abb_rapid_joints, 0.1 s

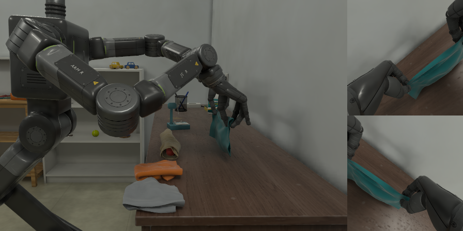R joints 58 29 -43 94 37 -85 37, 587 -158 927, -1 5 -100, 100 7 0, 0, tips 16 37 123, 20 51 125, 5 49 124, -12 47 121, -28 88 110. L joints 99 22 -106 87 63 -58 71, 589 40 927, -1 -5 -100, -99 11 0, 0, tips 15 -33 125, 17 -48 125, 5 -47 126, -12 -47 122, -28 -49 110. Torso joints 280. Base. Camera 375 -1007 1108, 4 98 -18, 100 -4 1
T_ROB_R: MoveAbsJ [57.5,29.2,-43.3,93.7,36.9,-84.7,37.5], vmax, fine, tool0;
T_ROB_R: g_MoveTo 0.0;
T_ROB_R: Set_thumb [15.5,37.3,123.3];
T_ROB_R: Set_index [20.4,50.6,125.5];
T_ROB_R: Set_middle [4.5,48.9,124.1];
T_ROB_R: Set_ring [-12.1,46.6,121.1];
T_ROB_R: Set_little [-27.9,88.4,109.5];
T_ROB_L: MoveAbsJ [99.4,22.3,-106.0,86.6,62.5,-57.5,71.4], vmax, fine, tool0;
T_ROB_L: g_MoveTo 0.0;
T_ROB_L: Set_thumb [15.4,-33.1,124.6];
T_ROB_L: Set_index [17.1,-48.5,124.8];
T_ROB_L: Set_middle [5.2,-47.1,125.6];
T_ROB_L: Set_ring [-12.5,-47.2,121.9];
T_ROB_L: Set_little [-27.9,-48.9,109.6];
Set_torso [280.0];
Set_base [0.0,0.0,0.0];

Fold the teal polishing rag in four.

T_ROB_R: g_MoveTo 0.2;
T_ROB_R: Set_thumb [17.4,54.7,116.5];
T_ROB_R: Set_index [19.7,39.1,120.8];
T_ROB_R: Set_middle [4.3,45.6,122.7];
T_ROB_R: Set_little [-27.9,89.4,109.5];
T_ROB_L: Set_thumb [17.1,-54.5,117.2];
T_ROB_L: Set_index [19.2,-36.2,119.6];
T_ROB_L: Set_middle [4.2,-41.9,121.8];
T_ROB_L: Set_little [-27.8,-49.6,109.5];
Set_base [-0.1,0.0,0.0];
